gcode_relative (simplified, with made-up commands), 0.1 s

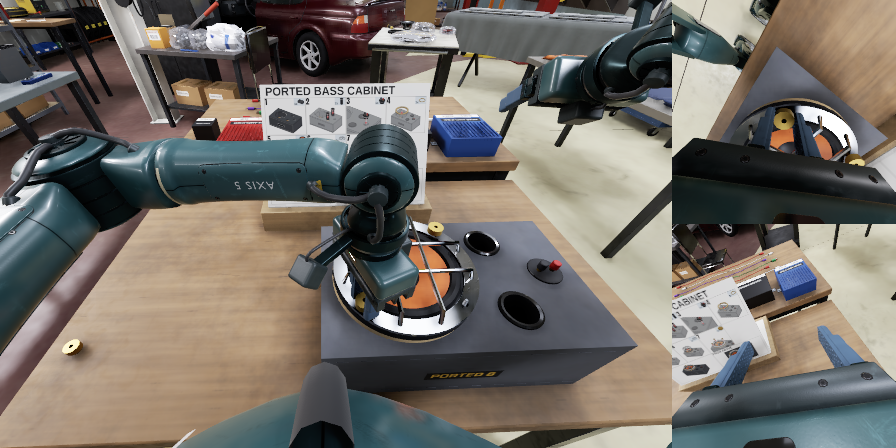R 555 -347 377, 82 -12 -56, -16 -99 -2, 90. L 318 -50 202, 0 0 -100, 92 39 0, 26. Base. Head -2 43. Camera 112 -3 536, 74 -3 -68, -4 -100 0

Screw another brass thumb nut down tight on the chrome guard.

T2 G91 G1 X0.0 Y0.0 Z0.0 A0.0 B0.0 C-1.3 S19.8
